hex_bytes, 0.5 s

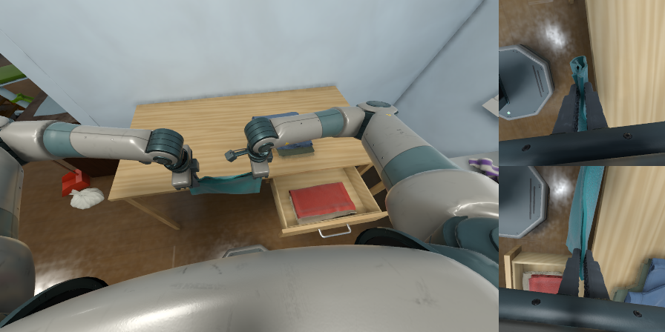R 24 567 323, -2 99 13, -15 -14 98, 8. L -203 568 288, -2 99 14, -15 -14 98, 11. Base. Head -9 57. Camera 1525, 0 84 54, 100 0 0

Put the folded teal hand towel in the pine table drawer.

7FC800800800800800F0F7FC8007FF800800800F32800085801800800
